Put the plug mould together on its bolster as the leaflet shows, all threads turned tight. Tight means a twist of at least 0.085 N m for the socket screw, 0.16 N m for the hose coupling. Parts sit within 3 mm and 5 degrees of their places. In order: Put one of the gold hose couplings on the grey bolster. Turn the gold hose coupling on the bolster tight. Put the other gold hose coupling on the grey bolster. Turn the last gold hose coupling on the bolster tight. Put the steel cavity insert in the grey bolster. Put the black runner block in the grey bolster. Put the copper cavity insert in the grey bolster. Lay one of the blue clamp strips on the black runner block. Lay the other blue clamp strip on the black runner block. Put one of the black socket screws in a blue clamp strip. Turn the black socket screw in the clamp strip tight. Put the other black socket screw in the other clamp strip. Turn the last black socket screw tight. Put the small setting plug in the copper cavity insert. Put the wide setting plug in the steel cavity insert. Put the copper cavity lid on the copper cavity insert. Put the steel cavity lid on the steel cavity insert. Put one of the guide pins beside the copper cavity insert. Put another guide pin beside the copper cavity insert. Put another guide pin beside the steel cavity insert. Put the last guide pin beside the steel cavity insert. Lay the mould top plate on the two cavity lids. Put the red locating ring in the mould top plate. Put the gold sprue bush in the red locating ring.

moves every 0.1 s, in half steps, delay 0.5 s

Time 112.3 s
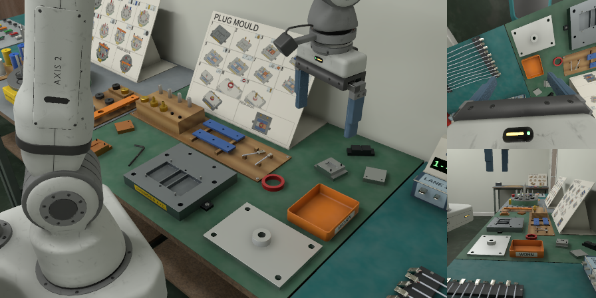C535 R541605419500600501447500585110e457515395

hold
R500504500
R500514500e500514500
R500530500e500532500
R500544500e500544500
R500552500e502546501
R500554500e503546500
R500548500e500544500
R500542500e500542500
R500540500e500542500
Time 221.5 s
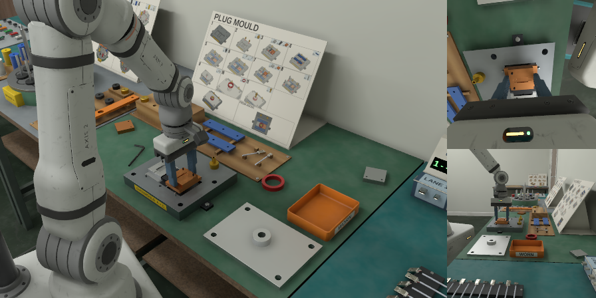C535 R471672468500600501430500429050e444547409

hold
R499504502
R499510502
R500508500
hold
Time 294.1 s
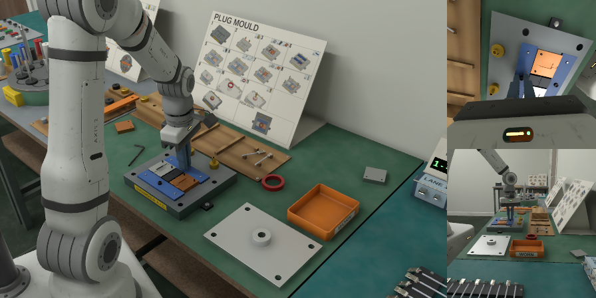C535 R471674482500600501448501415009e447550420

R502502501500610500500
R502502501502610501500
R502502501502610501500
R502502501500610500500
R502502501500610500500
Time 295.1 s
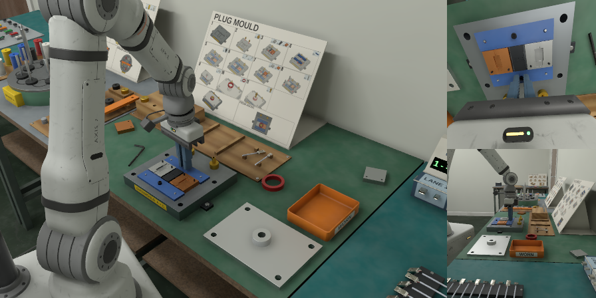C535 R471674482500600500441500581009e448550420

R500502500500610500500
R500502500501610498500
R500502500501610498500
R500502500501610498500
R500502500500610500500
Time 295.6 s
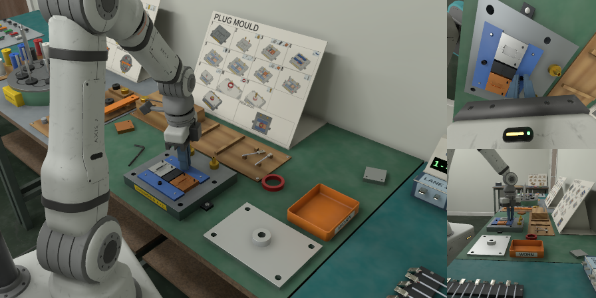C535 R471674482500600500535500594009e448550420

R500500500500602500500
R500500500500566500500
R500500500501526498500
hold
R500500500500500500500
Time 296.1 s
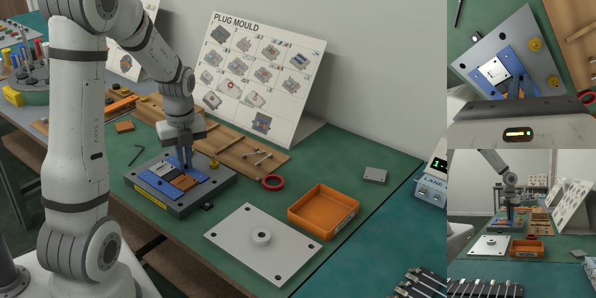C535 R471674482500600500597500523009e448550420

R500500500500500500510
R500500500500500500506
hold
hold
R500500500500494500500
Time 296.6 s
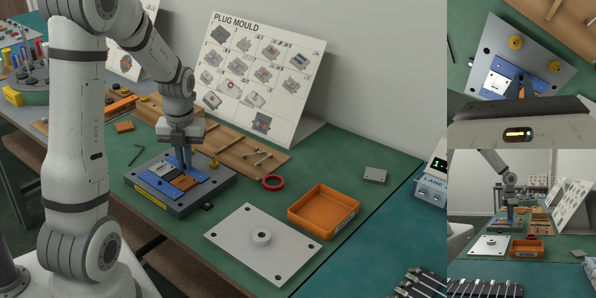C535 R471674482500600501599500484008e447550420

R500500500500458500500
R502500501500418500500
R502500501500396500500
R500500500500392500500
R500500500500390500500
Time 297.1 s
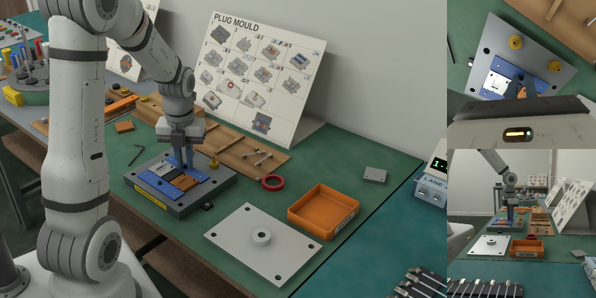C535 R471674482500600500599500484014e447550420

R500500500500392500500
R500500500499392502500
R498500499499392502500
R500500500500392500500
R500500500500392500500
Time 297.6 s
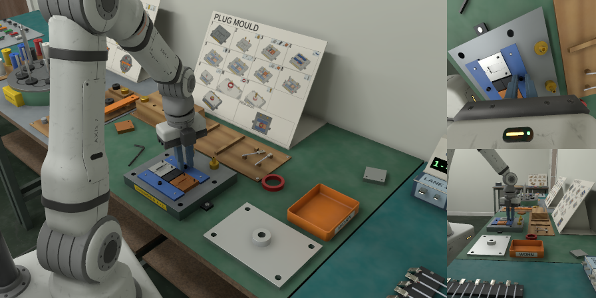C535 R471674482500600501582499558014e448550420

R500500500500392500500
R500500500500392500500
R500498500500392500500
R500498500500390500500
R500500500500390500500
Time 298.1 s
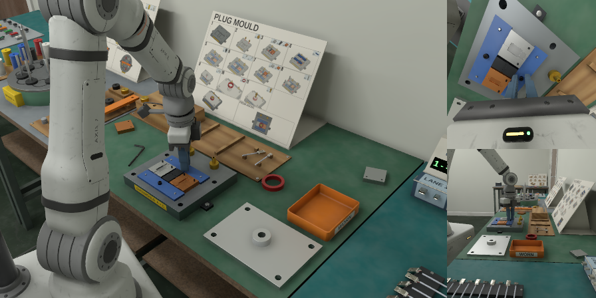C535 R471674482500600501498499600014e448550420

R498500499500392500500
R498500499500392500500
R500500500500392500500
R500500500500392500500
R500500500500392500500
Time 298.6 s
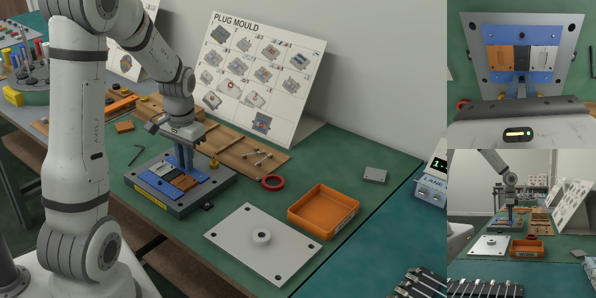C535 R471674482500600501416499554014e448550420

R500498500500392500500
R500500500498392499500
R500500500500392500500
R500500500500392500500
R501498498500392500500
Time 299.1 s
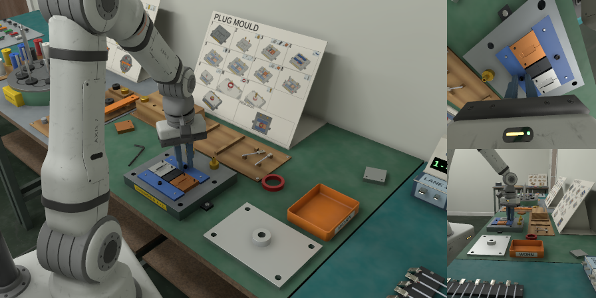C535 R471674482500600501408500461014e448550420

R500500500500392500500
R500500500500392500500
R500500500500392500500
R500500500500392500500
R500500500500398500500
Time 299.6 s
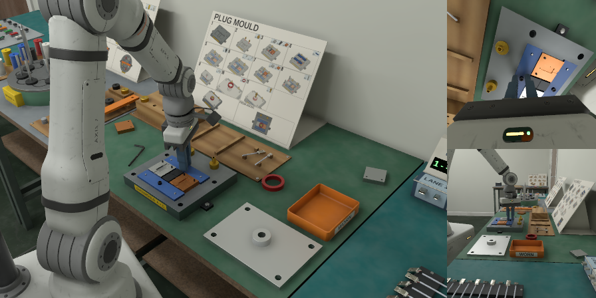C535 R471674482500600500480500402014e448550420

R500500500500434500500
R500498500500474500500
hold
hold
R500500500500500500486
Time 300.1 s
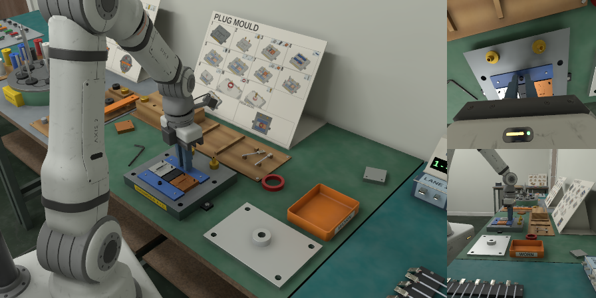C535 R471674482500600500569500428014e448550420

hold
hold
hold
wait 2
R500500500500508500500
R500500500500544500500
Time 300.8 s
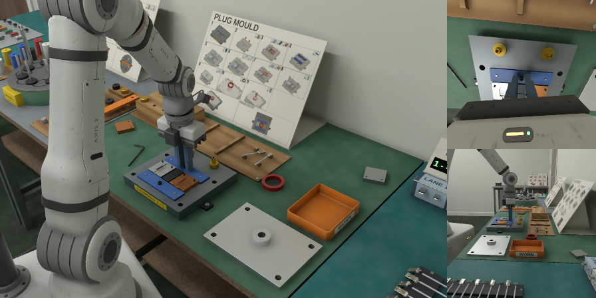C535 R471674482500600500582500443014e447550420

R500500500500584500500
R500502500500604500500
R500502500500608500500
R500502500500608500500
R500500500500608500500
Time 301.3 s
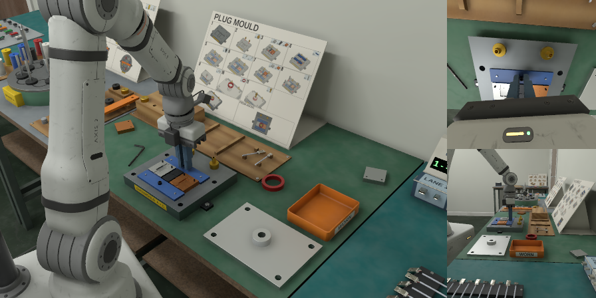C535 R471674482500600500579500439009e447550420

R500500500500608500500
R500500500500608500500
R500500500501608498500
R500500500501608498500
R500500500500608500500
